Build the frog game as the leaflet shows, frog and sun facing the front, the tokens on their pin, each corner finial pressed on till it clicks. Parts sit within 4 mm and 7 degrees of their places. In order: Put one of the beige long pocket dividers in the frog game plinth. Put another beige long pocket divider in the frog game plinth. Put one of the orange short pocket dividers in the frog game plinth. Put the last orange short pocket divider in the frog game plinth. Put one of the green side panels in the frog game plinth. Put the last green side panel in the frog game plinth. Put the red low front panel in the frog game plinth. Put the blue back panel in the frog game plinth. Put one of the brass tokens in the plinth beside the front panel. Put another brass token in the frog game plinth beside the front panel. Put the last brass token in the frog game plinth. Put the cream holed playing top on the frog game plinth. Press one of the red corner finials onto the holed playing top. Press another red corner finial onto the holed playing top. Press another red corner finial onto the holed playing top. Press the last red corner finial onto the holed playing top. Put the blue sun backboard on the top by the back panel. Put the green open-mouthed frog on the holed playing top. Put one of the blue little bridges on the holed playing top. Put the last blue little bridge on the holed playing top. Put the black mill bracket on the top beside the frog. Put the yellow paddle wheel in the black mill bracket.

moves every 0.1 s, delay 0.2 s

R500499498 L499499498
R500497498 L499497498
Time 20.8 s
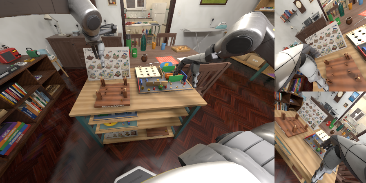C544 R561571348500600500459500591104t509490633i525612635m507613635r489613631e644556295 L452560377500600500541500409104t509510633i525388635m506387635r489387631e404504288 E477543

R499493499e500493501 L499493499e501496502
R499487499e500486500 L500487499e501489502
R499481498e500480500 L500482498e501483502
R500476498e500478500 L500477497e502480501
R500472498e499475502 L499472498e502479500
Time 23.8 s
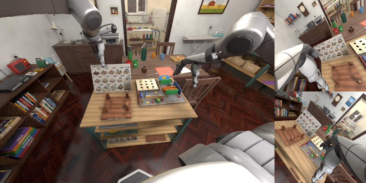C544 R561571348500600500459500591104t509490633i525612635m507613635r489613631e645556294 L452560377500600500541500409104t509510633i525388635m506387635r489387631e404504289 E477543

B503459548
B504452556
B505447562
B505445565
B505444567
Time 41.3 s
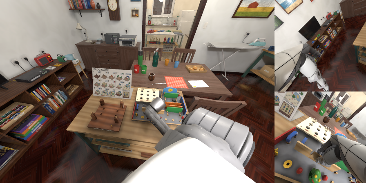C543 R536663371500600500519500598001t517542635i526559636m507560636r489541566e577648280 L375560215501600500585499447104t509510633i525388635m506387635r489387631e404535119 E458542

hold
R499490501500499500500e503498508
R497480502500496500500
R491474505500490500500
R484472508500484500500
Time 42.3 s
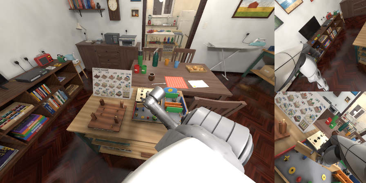C543 R523647377501600501482499598001t517542635i526559636m507560636r489541566e580644297 L375560215501600500585499447104t509510633i525388635m506387635r489387631e404535118 E458542

R471488509500475501500
R473491508500475501500
R473492507500475502500
R474493506500475502500
R474494505500476502500
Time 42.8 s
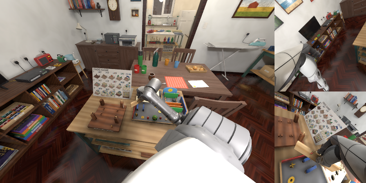C543 R507641382501600501439499580001t517542635i526559636m507560636r489541566e581637314 L376560215500600500585499447104t509510633i525388635m506387635r489387631e404535118 E458542

R475495503500476502500
R475495502501475502500
R475496502500475501500
R475497501500475501500
R476498500500475502500
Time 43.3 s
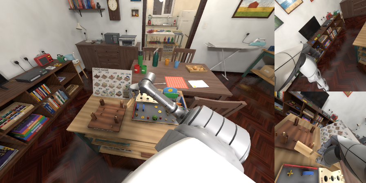C543 R493638384499600502410498544001t517542635i526559636m507560636r489541566e579630327 L376560214500600500585499447104t509510633i525388635m506387635r489387631e404535118 E458542

R476499499499476502500
R476499498499476501500
R476499497500475501500
R476500496500476501500
R476501495500476501500e473492517
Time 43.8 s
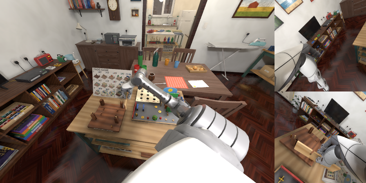C543 R479638383498600500400498498001t517542635i526559636m507560636r489541566e572622340 L376560214500600500585499447104t509510633i525388635m506387635r489387631e404535118 E458542

R476501494499476501500e471493516
R476502493499476501500e470491516
R476503492500475501500e468491514
R476504490500475501500
R476505489499476501500
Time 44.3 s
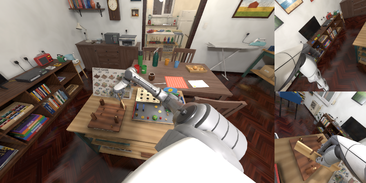C543 R465639380497600499412497453001t517542635i526559636m507560636r489541566e558616350 L376560214500600500585499447104t509510633i525388635m506387635r489387631e405535118 E458542

R476506488499476500500
R475508486500476500500
R475510486500477500500
R477512485500478500500
R479513485500479500500e469487505
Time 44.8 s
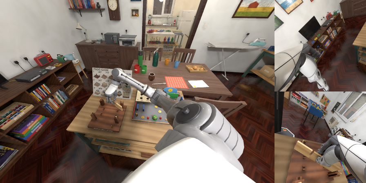C543 R452643373498600496442496418001t517542635i526559636m507560636r489541566e539612355 L376560214500600500585499447104t509510633i525388635m506387635r489387631e405535118 E458542

R482515487500481500500e473487504
R486516489500484501500e473493499
R489517490500487501500
R492516493500489500500
R495515495500493500500
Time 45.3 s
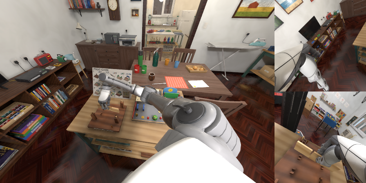C543 R441652366499600495475495403001t517542635i526559636m507560636r489541566e523607356 L376560214500600500585499447104t509510633i525388635m506387635r489387631e405535118 E458542

R498513497500497500500
R500510498
R501506499
R502503500501500500500
hold
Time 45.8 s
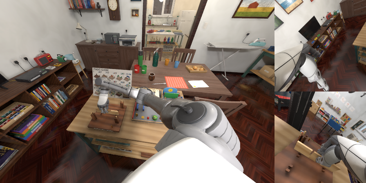C543 R439660364500600495484495401001t517542635i526559636m507560636r489541566e516608353 L376560214501600500585499447104t509510633i525388635m506387635r489387631e405535118 E458542

hold
R501499499
R501500499
R502502500
R502505501499500501500
R502508500
R501509500
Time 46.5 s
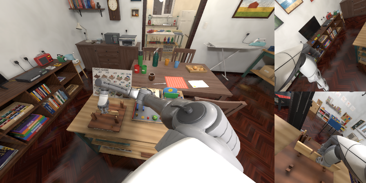C543 R439661364500600496484496401001t517542635i526559636m507560636r489541566e516608353 L376560214501600500585499447104t509510633i525388635m506387635r489387631e405535118 E458542

R501509500
R501508500
R502506500
R502503500 L502499500
hold
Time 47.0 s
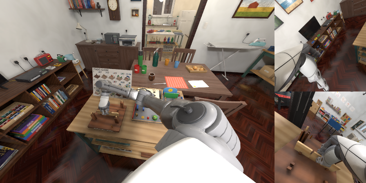C543 R439666364499600494484494401001t517542635i526559636m507560636r489541566e515610352 L376560214501600500585499447104t509510633i525388635m506387635r489387631e405535118 E458542

hold
R501500500t501508498i499496499m500497499r500499501
Rt500501500i500499500m500499500r500501500
Rt500499500i500501500m500501500r500501500
hold
Rt500499499i500501499m500501499r500499500
Ri500501500m500501500
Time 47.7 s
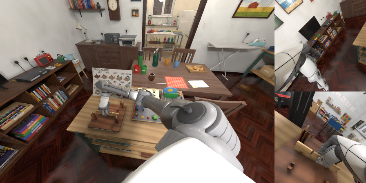C543 R439667364499600495484495401004t517540635i526560636m507561636r489542566e515610352 L376560214501600500585499447104t509510633i525388635m506387635r489387631e405535118 E458542

Rt499495500i500505500m500505500
Rt499493500i499508500m500508500r500501502
Rr500502504
Rm500503500
hold
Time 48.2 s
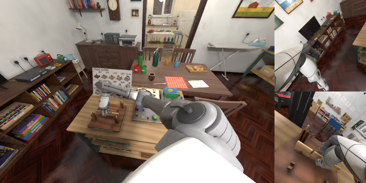C543 R439667364499600495484495401016t516535634i526567636m507567635r489542567e515610351 L376560214501600500585499447104t509510633i525388635m506387635r489387631e405535118 E458542

Rr501500501
hold
Rr500500501
hold
hold
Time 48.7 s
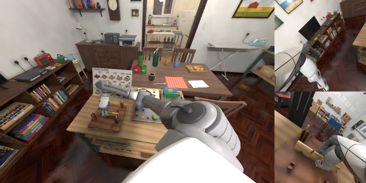C543 R439667364499600495484495401020t516533634i525569636m507569636r490543571e515610351 L376560214501600500585499447104t509510633i525388635m506387635r489387631e405535118 E458542

R503489500
R505478501500501500500
R513468505499505500500
R522462508498510500500e533486518
R535463513498514501500e548485520
R546468517498516501500
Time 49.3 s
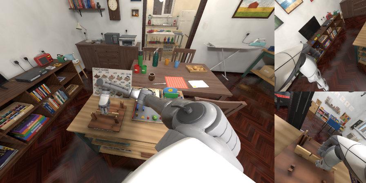C543 R441659365499600495481495402020t516533634i525569636m507569636r489543571e520609354 L376560214501600500585499447104t509510633i525388635m506387635r489387631e405535118 E458542

R553475521497518501500
R555482522497519501500
R557488522497520501500
R557492522497521501500
R558495523497522502500
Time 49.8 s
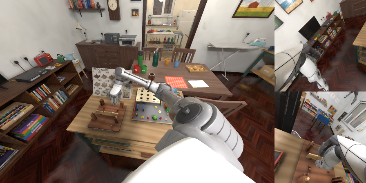C543 R464643375496600493452492413020t516533634i525569636m507569636r489543571e550603360 L376560214501600500585499447104t509510633i525388635m506387635r489387631e405535118 E458542

R558498523498523502500e554499481
R558501522498523502500e550500478
R558503521498523502500e547497477
R557504522499523502500e544496476
R556506522499522502500
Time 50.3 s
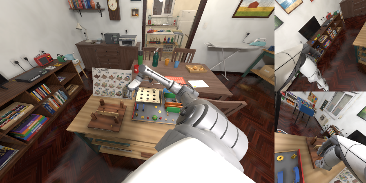C543 R495641388489599492421486440020t516533634i525569636m507569636r489543571e581602351 L376560214501600500585499447104t509510633i525388635m506387635r489387631e404535118 E458542

R556508521499522502500
R556509521499522501500
R556510520500521501500
R555512520501520502500
R554515520501518502500
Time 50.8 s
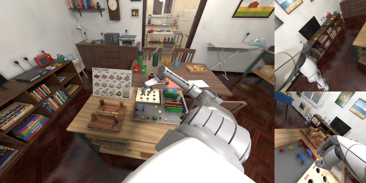C543 R525644401482598495404481479020t516533634i525569636m507569636r489543571e602600338 L376560214500600500585499447104t509510633i525388635m506387635r489387631e404535118 E458542

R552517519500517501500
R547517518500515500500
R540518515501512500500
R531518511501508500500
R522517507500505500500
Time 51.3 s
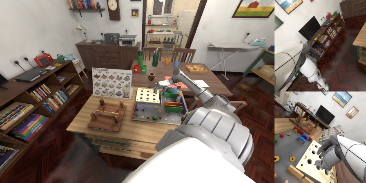C543 R553652413478598502403478512020t516533634i525569636m507569636r489543571e610601328 L375560215500600500585499447104t509510633i525388635m506387635r489387631e404535118 E458542

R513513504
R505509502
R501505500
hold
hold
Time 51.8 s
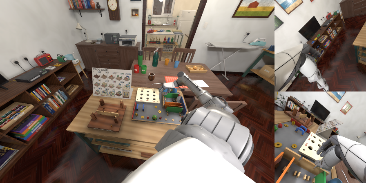C543 R564660417477597504405477520020t516533634i525569636m507569636r489543571e608604328 L375560215500600500585499447104t509510633i525388635m506387635r489387631e404535118 E458542

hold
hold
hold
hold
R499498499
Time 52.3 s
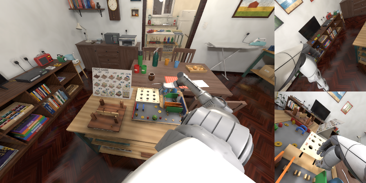C543 R564661417478597504405477520020t516533634i525569636m507569636r489543571e608604328 L375560215500600500585499447104t509510633i525388635m506387635r489387631e404535118 E458542

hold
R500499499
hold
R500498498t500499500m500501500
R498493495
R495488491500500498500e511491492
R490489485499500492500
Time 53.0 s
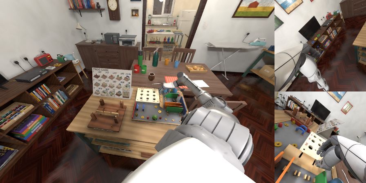C543 R564661417478597504405477520020t516533634i525569636m507569636r489543571e608604328 L375560215500600500585499447104t509510633i525388635m506387635r489387631e404535118 E458542

R487492480497499486500
R484496478496499481500
R482499478495499477500
R482502478495498474500
R482505478495498474500
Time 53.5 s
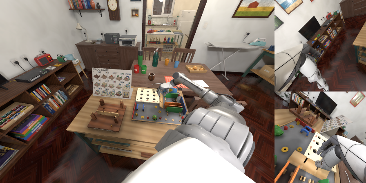C543 R559657409498600501402498520022t515532634i525569636m507570636r489543571e615596326 L375560215500600500585499447104t509510633i525388635m506387635r489387631e404535118 E458542

R484508478495499476500
R486509480496499479500
R488511484497499485500
R491514487498499490500
R495513491499499495500
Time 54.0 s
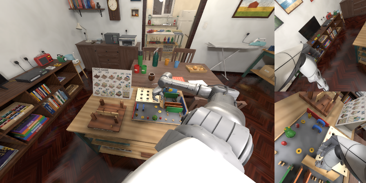C543 R552661397543590493411544516022t515532634i525569636m507570636r489543571e611588336 L376560215500600500585499447104t509510633i525388635m506387635r489387631e404535118 E458542

R498509495
R500505498
hold
hold
hold
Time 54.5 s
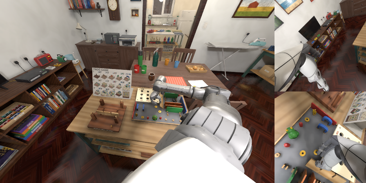C543 R550666393552585492416552514022t515532634i525569636m507570636r489543571e607592338 L376560214500600500585499447104t509510633i525388635m506387635r489387631e404535118 E458542

R505504499501500501500
R509509498
R511509497
R510507498
R509506498
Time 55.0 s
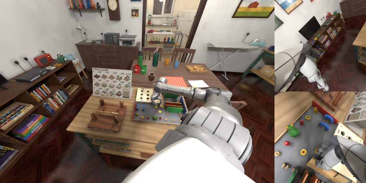C543 R552669393551586492415551514022t515532634i525569636m507570636r489543571e608592337 L376560215500600500585499447104t509510633i525388635m506387635r489387631e404535118 E458542

R507506498
R505504498
R504502498
hold
hold
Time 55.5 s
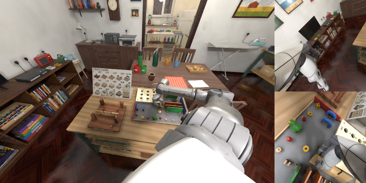C543 R556673392551586492415551514022t515532634i525569636m507570636r489543571e610593335 L376560215500600500585499447104t509510633i525388635m506387635r489387631e404535118 E458542

hold
Rt501504500i500495500m500496500
Rt501505500i500493500m500494500
Rt501505500i500493499
Rt501504500i500493499m499494499
Rt501504500i500494500m500494500
Rt501504500i500495500m500495500
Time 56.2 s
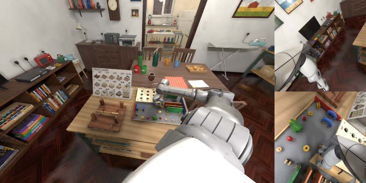C543 R556673392551586492415551514011t516536634i525563636m507565636r489543571e610593335 L376560215500600500585499447104t509510633i525388635m506387635r489387631e404535118 E458542

Rt500499500i500499500m500495500
Rt500504499i500497499m500498499
Rt501512496i499494497m499496497r500501498
Rt502520493i498490496m499494496r500500497
Rt502521492i497490496m499492496r500500497
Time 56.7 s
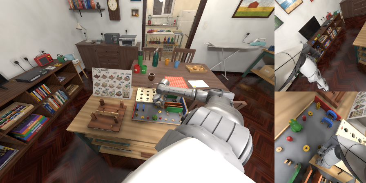C543 R556673392551586492415551514005t516537635i526558636m507558636r489543571e610593335 L376560215500600500585499447104t509510633i525388635m506387635r489387631e404535118 E458542

Rt502520492r500500497
Rt502519493r500500497
Rt502519493i498489496r500500497
Rt502519493r500501497
Rr500498501
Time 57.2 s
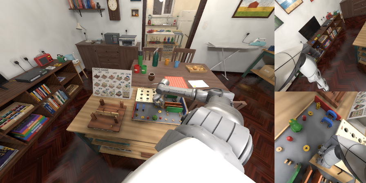C543 R556673392551586492415551514001t517540634i525557636m506558635r489544567e610592335 L376560215500600500585499447104t509510633i525388635m506387635r489387631e404535118 E458542

Rr500498501
hold
Rr500498501
hold
Rr500498502
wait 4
R501496499
R501492499
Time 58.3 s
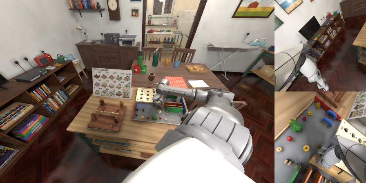C543 R556673392551586492415551514001t517540634i526557636m506558635r489539568e610593335 L376560215500600500585499447104t509510633i525388635m506387635r489387631e404535118 E458542

R500486500
R500482500
R501482499
R500485499
R500491499
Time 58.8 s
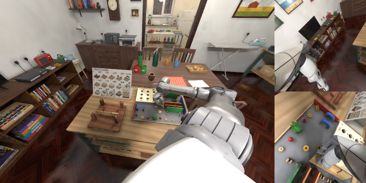C543 R556668392551586493415551514001t517540634i526556635m506558635r489539568e611589335 L376560215500600500585499447104t509510633i525388635m506387635r489387631e404535118 E458542

hold
hold
hold
hold
R497490499
R492479499501501501500
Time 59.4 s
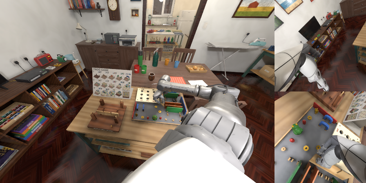C543 R556664392551586492415551514001t517540634i526556635m506558635r489539568e612587335 L376560215500600500585499447104t509510633i525388635m506387635r489387631e404535118 E458542

R482472498501505503500
R471470497501509504500
R461470497501512505500
R456473497502514506500e486511510
R455478497502515507500
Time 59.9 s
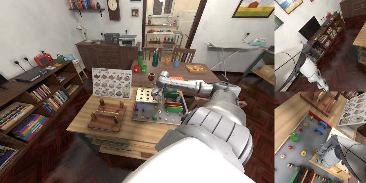C543 R548653391547588490415548521001t517540634i526556635m506558635r489539568e612583337 L375560215500600500585499447104t509510633i525388635m506387635r489387631e404535118 E458542

R455481496503515507500
R456484496504515507500
R457486496504515507500
R458488496504515506500
R458489496505516506500
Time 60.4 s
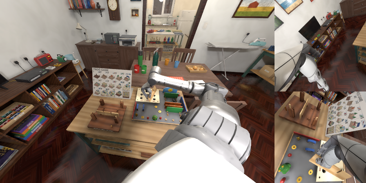C543 R526643390534593483418538544001t517540634i526556635m506558635r489539568e603590343 L376560215500600500585499447104t509510633i525388635m506387635r489387631e404535118 E458542

R457490495505516506500
R456492495506517506500
R455493495507518506500
R454493495507518505500
R451494494508518505500
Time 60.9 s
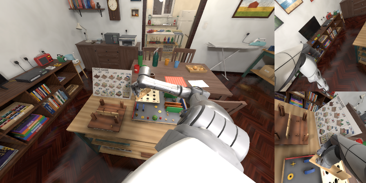C543 R499637387516597484434523572001t517540634i526556635m506558635r489539568e589601347 L376560214500600500585499447104t509510633i525388635m506387635r489387631e404535118 E458542

R448496494509519505500
R446498494509520504500
R445501493509520503500
R443504493510520502500
R443507493510520501500
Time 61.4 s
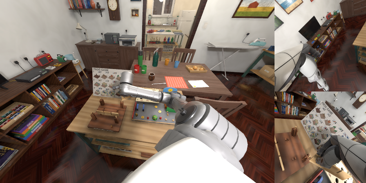C543 R471634385503600495463506593001t517540634i526556635m506558635r489539568e561614351 L376560214500600500585499447104t509510633i525388635m506387635r489387631e404535118 E458542

R444510493509519501500
R447514494509517500500
R455518495508514500500
R464520496506511500500
R474521498504509500500
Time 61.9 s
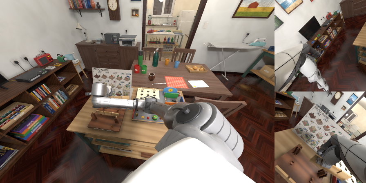C543 R440639382501599511499489599001t517540634i526556635m506558635r489539568e523620346 L376560214500600500585499447104t509510633i525388635m506387635r489387631e405535118 E458542

R480522498503507500500e474498489
R487522499503505499500
R491521499503504499500
R495519499502503500500
R498517500501502501500
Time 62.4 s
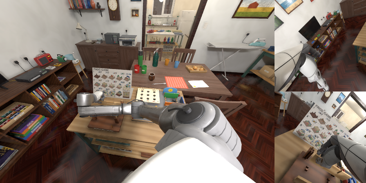C543 R425650381504598519515481597001t517540634i526556635m506558635r489539568e506620338 L376560214500600500585499447104t509510633i525388635m506387635r489387631e405535118 E458542

R500512500
R501508500
hold
hold
R502499500
